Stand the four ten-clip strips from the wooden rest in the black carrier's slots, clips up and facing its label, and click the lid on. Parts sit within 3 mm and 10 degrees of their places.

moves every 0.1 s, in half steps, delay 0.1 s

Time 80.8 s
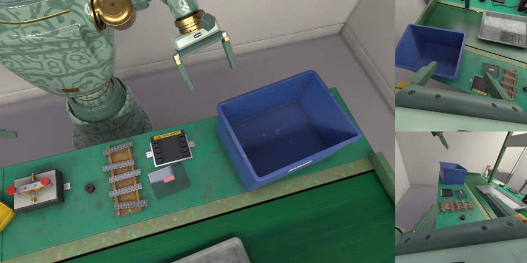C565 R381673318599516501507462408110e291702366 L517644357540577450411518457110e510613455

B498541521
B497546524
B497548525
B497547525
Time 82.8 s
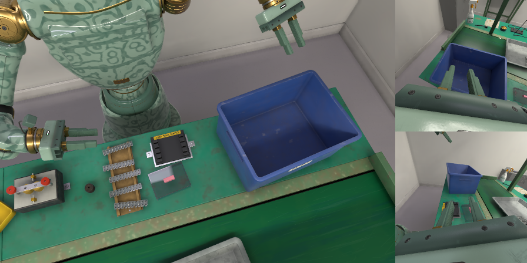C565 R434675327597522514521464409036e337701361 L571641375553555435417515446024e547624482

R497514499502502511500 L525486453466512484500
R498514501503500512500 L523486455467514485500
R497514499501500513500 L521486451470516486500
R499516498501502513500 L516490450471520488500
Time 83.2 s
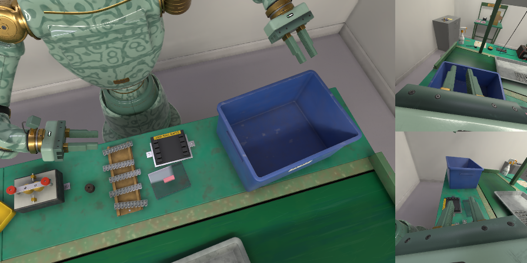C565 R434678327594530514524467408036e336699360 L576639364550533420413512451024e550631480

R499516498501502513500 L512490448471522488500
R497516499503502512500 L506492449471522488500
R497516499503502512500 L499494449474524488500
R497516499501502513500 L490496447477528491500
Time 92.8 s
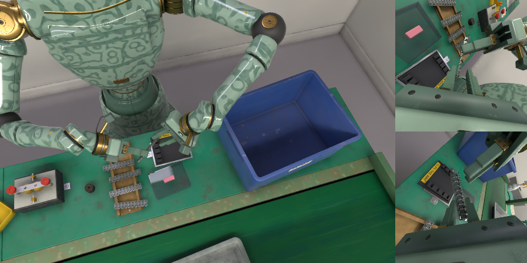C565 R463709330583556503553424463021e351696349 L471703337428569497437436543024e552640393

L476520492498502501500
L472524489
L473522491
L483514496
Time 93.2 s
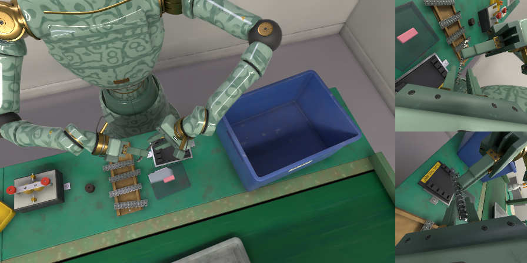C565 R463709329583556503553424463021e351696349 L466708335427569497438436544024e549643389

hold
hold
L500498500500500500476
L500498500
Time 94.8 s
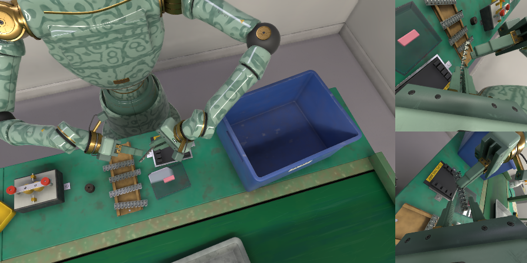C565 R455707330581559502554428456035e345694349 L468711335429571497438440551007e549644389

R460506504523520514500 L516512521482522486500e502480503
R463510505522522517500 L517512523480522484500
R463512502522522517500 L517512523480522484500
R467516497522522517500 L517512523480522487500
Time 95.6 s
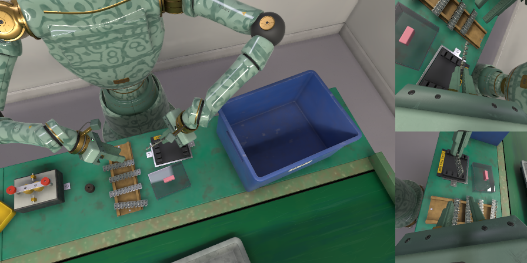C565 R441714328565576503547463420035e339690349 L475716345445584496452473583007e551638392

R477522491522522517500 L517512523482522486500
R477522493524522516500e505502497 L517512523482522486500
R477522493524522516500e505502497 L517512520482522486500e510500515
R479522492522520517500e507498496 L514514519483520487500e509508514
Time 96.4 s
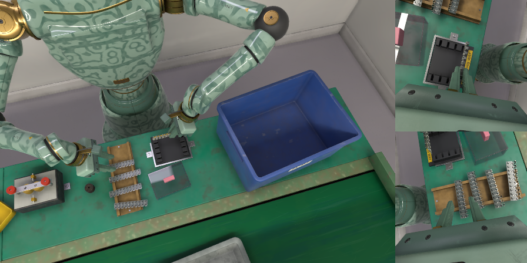C565 R433722325549586512525499403035e341690347 L480722351458590488473500596007e554638397

R497504499 L501506502
R497502499
hold
hold
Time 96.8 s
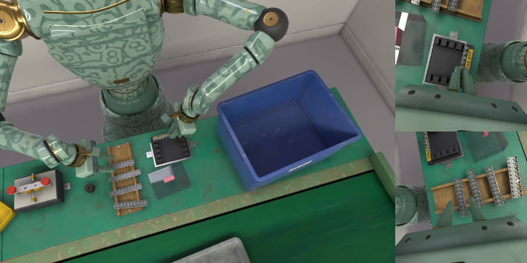C565 R432723325549586512525500403035e341689347 L481723351458590488473500596007e554639397

hold
R502506503 L498508497499500503500
R505514504 L499516491
R508520505 L501516494499500503500
R509524504 L500510500
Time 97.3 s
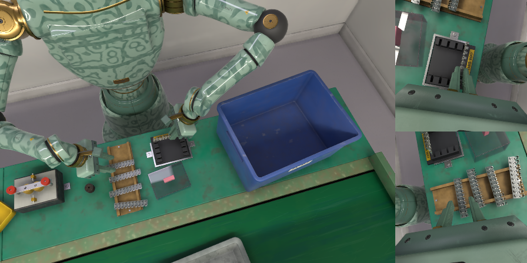C565 R433725325549586512525500403035e342691348 L481726350456589488474500596007e554641396

R507524503 L501506502499498503500
R501518502 L501504502
R498512501 L501504502501500497500
L499506503
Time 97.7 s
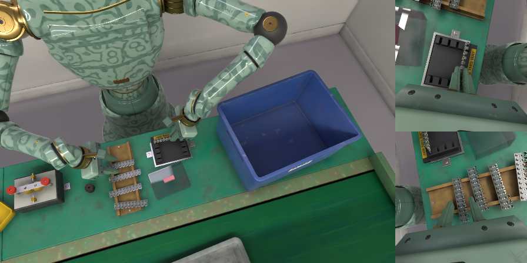C565 R434729325549586512525500403035e342692349 L481727350455589488473500596007e554642396

R500502500 L498510501501500497500
R500504500 L498512501501500497500
L498508501501500497500
hold
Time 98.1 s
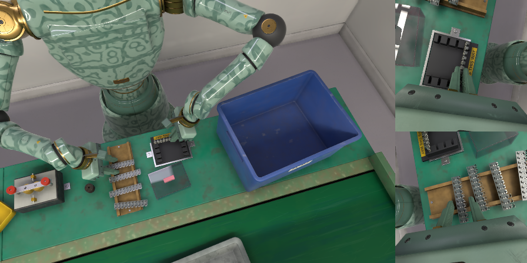C565 R434731325549586512525500403035e343693349 L481729350458590488473500596007e553642395

hold
R501498502501500502482 L500502500500500500510
L500502500500500500504
R500500500
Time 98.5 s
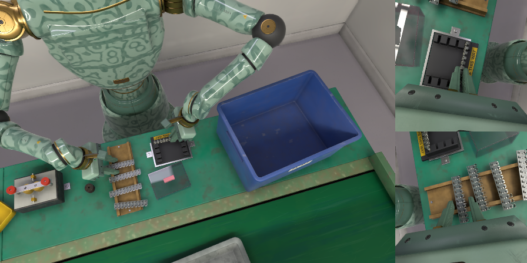C565 R434730325548587513525500403021e343692349 L481730350458590488473500596017e553643395

hold
R500492500497500499494 L499490503
R501478502 L498472501
R506466501496496498500 L499454498501498502500
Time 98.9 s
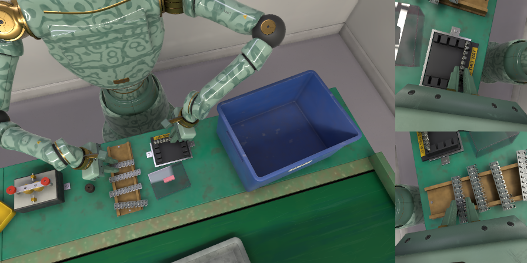C565 R434729325549587512525499403021e343692348 L481728351458590488473500596011e553641395

R512462504491490494500 L500440496505496504500
R522464505486486490500 L497442492510490508513
R528474503480482487500 L494458490515484512500
R534480505478478483500 L493472488518478514500
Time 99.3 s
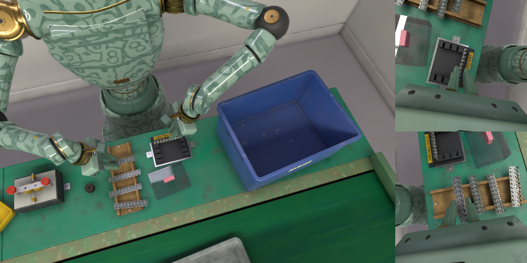C565 R438722326552585509532490406021e343690347 L480717349455589490468494594024e555638398

R535484506477478482500 L493478485521476515500
R533484508475478483500 L493480485521476515500
R533482508475478483500 L490480485521476515500
R535482506477478482500e510514505 L490480485521476515500
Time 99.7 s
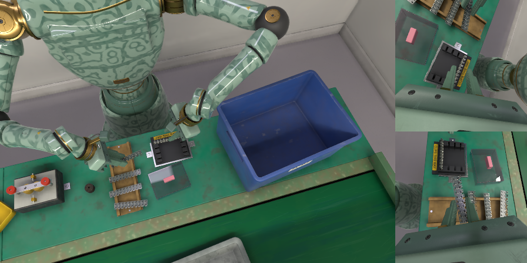C565 R445718327562578503545468416021e345692348 L479712346447585495453475585024e554639397

R533482508478478483500e511514507 L493482485521476515500e497502495
R533482508476478484500 L492480484520476516500
R533482508475478483500 L492478484518476514500
R533482508477478482500 L493480485520476513500
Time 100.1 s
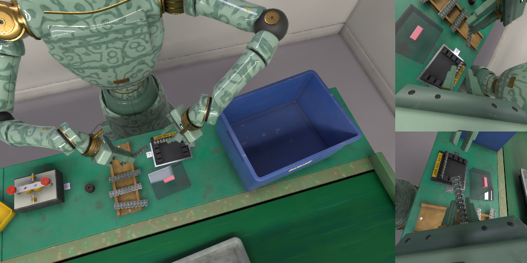C565 R453714328571570501552448432021e347694349 L477708342438578498443457570024e554640396

R533482508478478483500 L492480484521476515500
R533482508476478484500 L490482485520478516500
R531482509476480484500 L486484485518480514500
R526484507482482486500 L484490489514484510500
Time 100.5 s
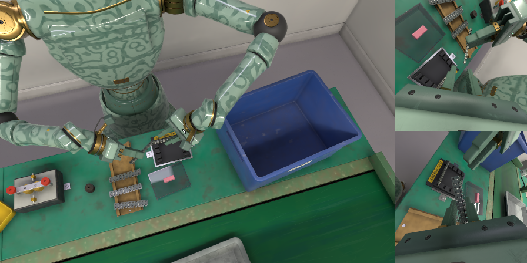C565 R460711330579561502554431452021e350695349 L475704338430571498438441551024e553642395

R518488505485486488500 L482496495508490505500
R511492503491492494500 L485498498502494503500
R504496502496498498500 L491500501501498502500
R501498502
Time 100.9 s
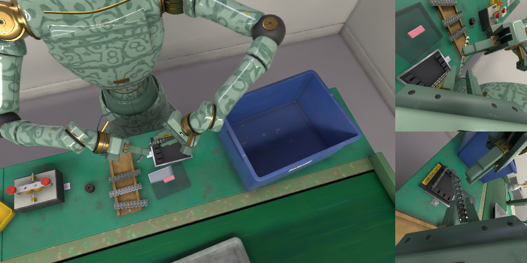C565 R464708331583556503553423463021e351696349 L472703337427569497437436543024e553643394

R501500502500500500500
hold
L494504499
L482514497
L471520495
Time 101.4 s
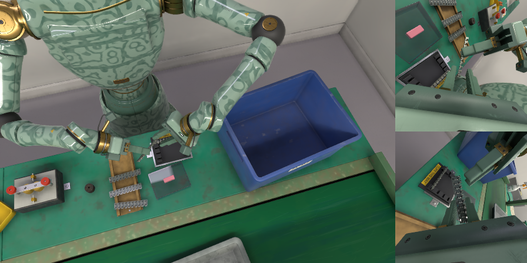C565 R464709331583556503553423464021e351696349 L471704337427569497437435543024e552644393

L468522494499500498500
R498498501 L476516496
L488508500
hold
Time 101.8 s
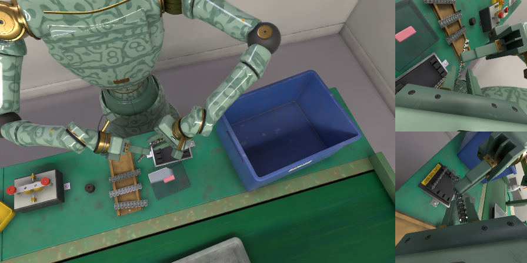C565 R464708331583556503553423464021e351696349 L465708336428569497437436544024e549645389

hold
L500498500500500500476
hold
hold
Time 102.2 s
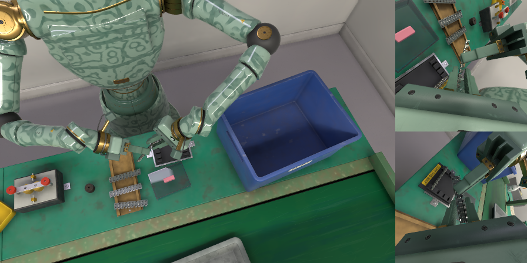C565 R464708331583556503553423464021e351696349 L465708336428569497436436543007e549645389

hold
R500500500500500500514
hold
hold
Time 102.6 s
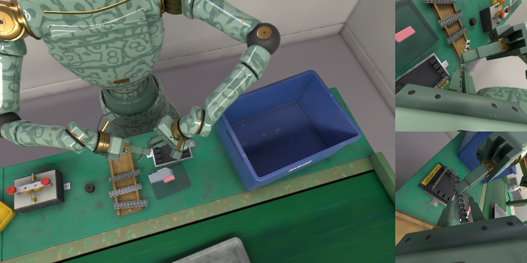C565 R464709331583556503553423463035e351696349 L465708336428569497437436544007e549645389

hold
R494496502 L503502501
R484490501501502502500 L506506498497502499500
R472488497505504504500 L512510500495506496500
R462490496510510508500 L518514503491510494500
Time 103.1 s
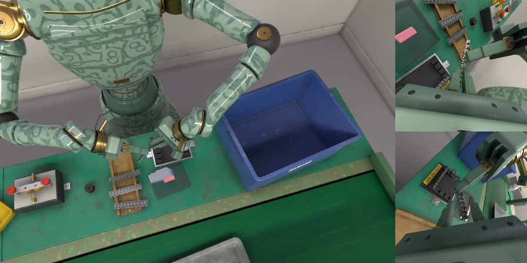C565 R460707331582557503554425461035e348694348 L466710336429570497437438546007e549646389

R458496493516514511500 L520514506486516490500
R462502493521518515500 L520512513483520487500
R465508489522520517500 L520512516480522487500
R468510490522520517500 L519514519480522487500
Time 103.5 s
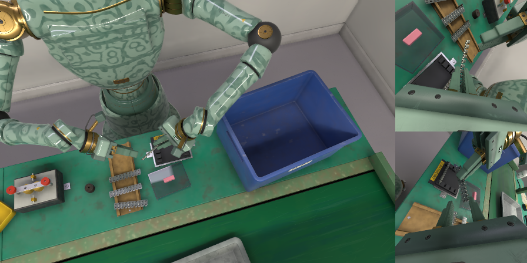C565 R452708329576565502555437445035e344692348 L471713338434575497440450562007e551645391

R469514489522520517500 L518512517482524486500
R473518484523520518500e503496493 L518510517480524484500
R478520481525520517500 L520512516480522484500e503480505
R482522478524520516500 L520512516480522487500
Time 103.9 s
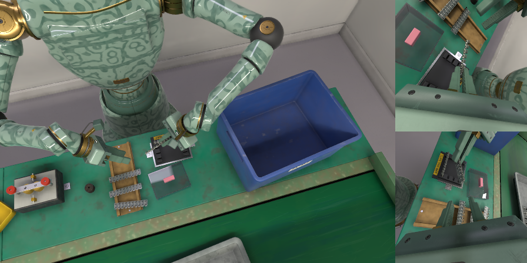C565 R446712325567574503552456427035e343690346 L475716341443582496447466578007e552642392

R482522478522520517500 L518510514480524487500
R482522478521520518500 L520510516482524486500
R481522477522520517500 L520512516480522484500
R482522478523520518500 L518512514479522485500
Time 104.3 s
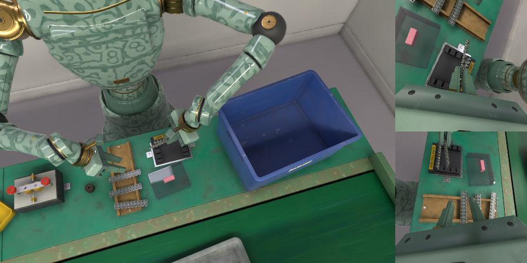C565 R442717320558581507544476413035e345688344 L479718344451587493459484590007e553639395

R483522480522520517500 L518512514483522487500
R483522480522518517500 L517516513485520488500
R485516484518516514500 L511516510487514491500
R490508492514512510500 L503514505492508495500
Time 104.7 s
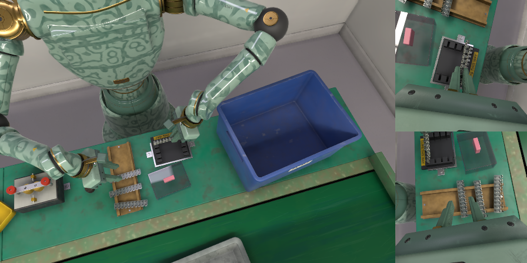C565 R439722316549586514533496406035e348686341 L483722347457589489472499596007e554638396

R495504496506506506500 L502510503
R498504497 L501506502
R498502497 L500504500
R497500499500500500500
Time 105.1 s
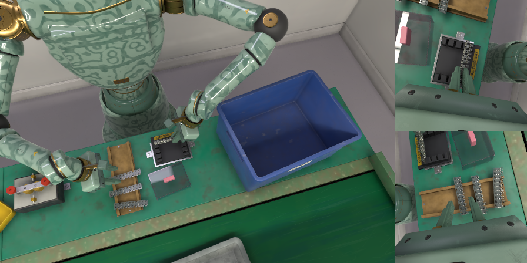C565 R438723315548587515531500405035e349686341 L483724347457590489474500596007e554639396

R498500501
hold
hold
R504506502 L498508494498500501500
R505514504 L498516489
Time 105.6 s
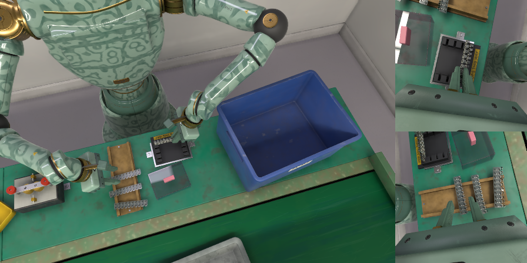C565 R438723315548587515531500405035e349686341 L483724347457590488473500596007e553640396

R505522504 L499516491499498503500
R507524503 L501510497499498503500
R505522504 L501506502
R501520502 L502504503
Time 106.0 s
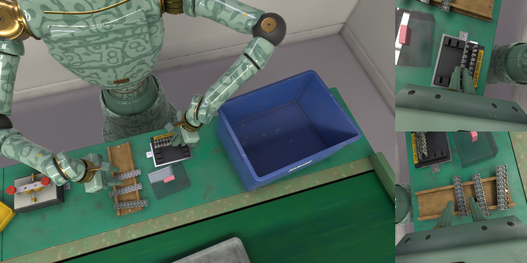C565 R439728315548587515531500405035e350688342 L483727345456589488473500596007e553642395

R498512501 L502506503
R500504500 L501508502501500497500
R501502502 L500510500
R501504502 L497510499500500496500
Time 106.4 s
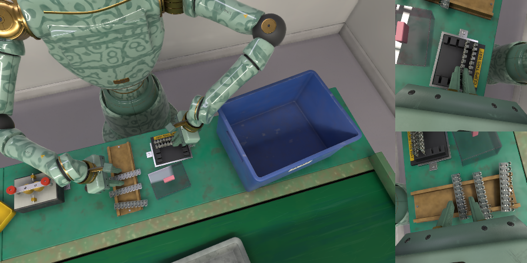C565 R439730315548587515531500405035e350689343 L483729346457589488473500596007e553642394

L497506499
hold
hold
R500498500500500500482 L500500500500500500510
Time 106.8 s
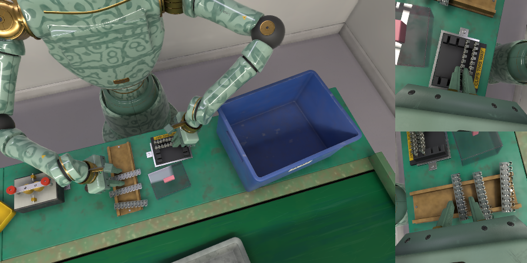C565 R439731315548587515531500405035e351689343 L483730346458590488473501596007e552643394

L500500500502500499504
hold
R498500501 L500500500500500500500
R498492501 L500490500
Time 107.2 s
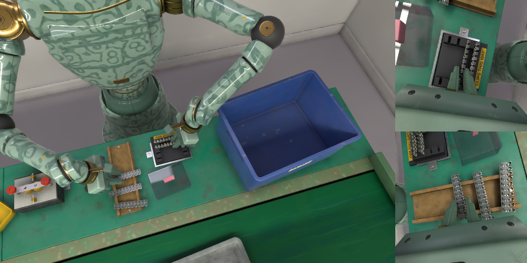C565 R439731315548587515531500405022e350689343 L483730346458590488473500596011e552643393

R501478502500500500494 L500474500e502480503
R505466504496498498500 L500454500501498502500
R509460506491492494500 L497440499505496504500
R515462509486486490500 L493442497509490506513
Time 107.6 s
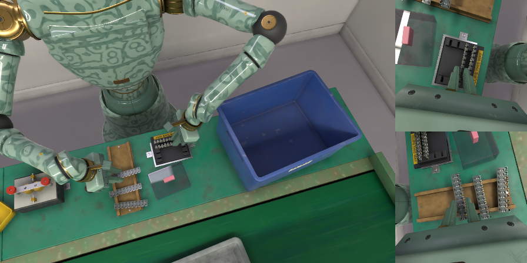C565 R440725316549586514533496406021e350687341 L483721345457590489471498596011e553638395

R522474512482484486500e498510508 L490458492515484509500
R526482515478482483500 L489472490520480513500
R527484516477480482500 L489478490521476515500
R527482516475478483500 L487480491520474516500
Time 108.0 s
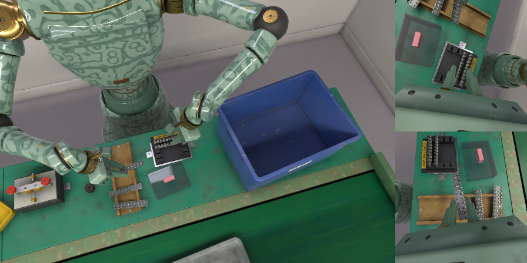C565 R446720319558581508544477413021e349689343 L481714343451587494458483589024e553637395

R527482516477478482500 L487480491520476516500
R527484516477480482500 L488480489521478515500
R527484516477480482500 L488480489521476515500
R528482518477480482500 L488480489520476516500
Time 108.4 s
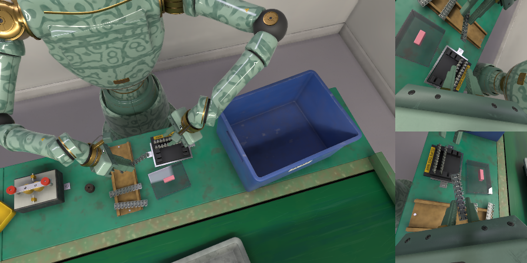C565 R452716322567574503552456427021e349691345 L478710341442581497446464576024e553639395

R528480518477480482500 L489480490520476516500
R526482519475480483500 L488480489521476515500
R526482519478480483500 L487478487521476515500
R526482519478480483500 L486482490518478514500
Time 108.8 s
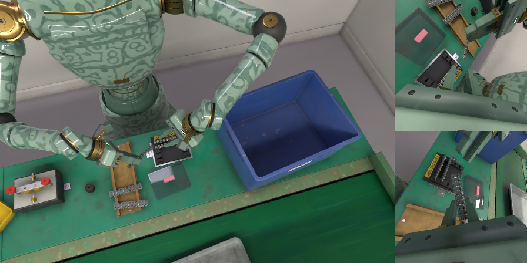C565 R457712326576565502555437445021e349694347 L476705338433574498439447558024e553641394

R525482517478480483500 L484484489518478514500
R522484517480482484500 L481490493514482510500
R517488513485486488500 L479496497509490506500
R510492508491492494500 L483498499
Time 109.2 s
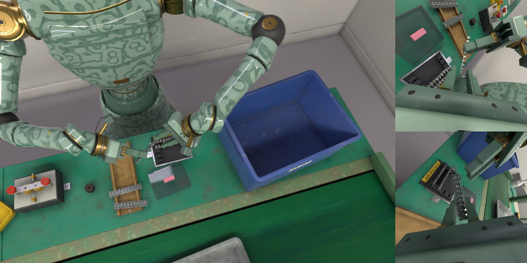C565 R462709329583556503553424462021e350695348 L472703336428569497437436544024e552642393

hold
hold
hold
L491506501e496496493
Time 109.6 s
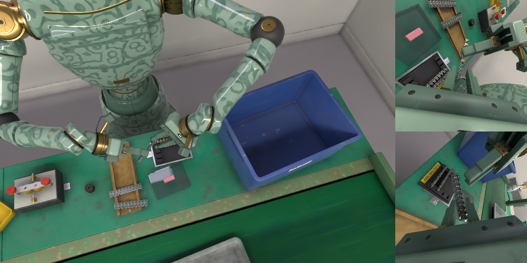C565 R463708330583556504553423464021e350695348 L471703336428569497437436544024e552643393

L482512497
L475516494
L470518493
L472516494
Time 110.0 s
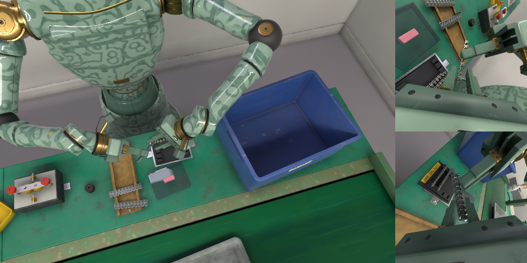C565 R463708330583556503553423464021e350695348 L466707335428569497437436544024e549644389

L479514497
L490508499
hold
hold
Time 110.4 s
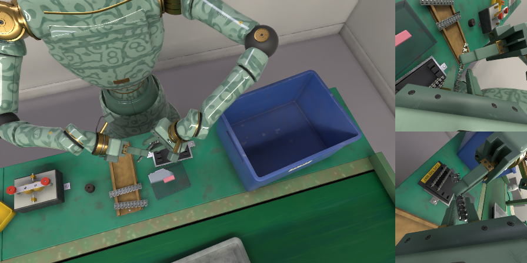C565 R463708330583556503553423464021e350695348 L463709334428569497437436544024e547645387

L498498501500498500476
hold
hold
L498496501498502501500
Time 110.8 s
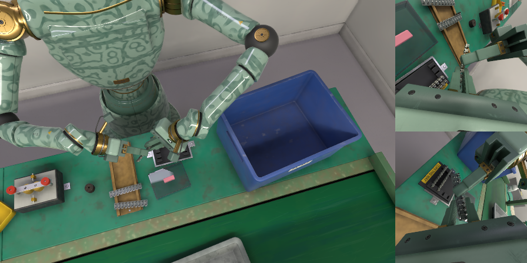C565 R462708330583556504553424464021e350695348 L463709334428569496436436543007e548645387

R502502499500502500514
R500502500500500500500
R501500502 L499498503
hold
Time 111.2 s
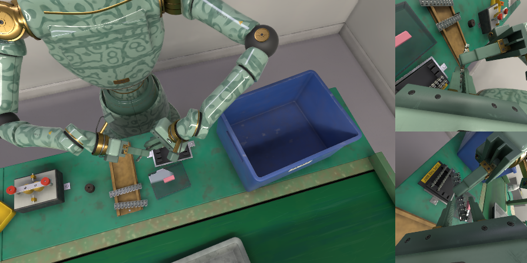C565 R463709330583556504553424464035e350695348 L463709334427569496437436544007e548645387

R498498501
R487492499500502500500 L504504500
R475486494504504502500 L510508496499502498500
R468488487510510505500 L515512498494508494500
R465494477515518509500e484492501 L520516502487514491500
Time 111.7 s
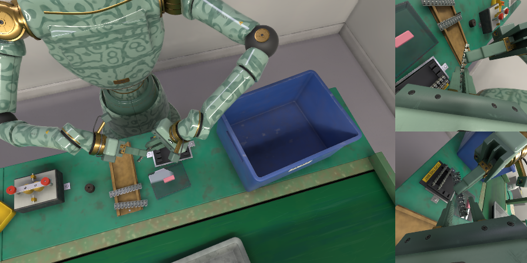C565 R459707329582557503553425461035e347693348 L464710334428569497437437545007e548645387

R469500473520522513500 L523514507484518489500
R474506469523524514500 L522512512482520486500
R476510466525526513500 L522512512480522484500
R478510464525526513500 L522512512480524487500
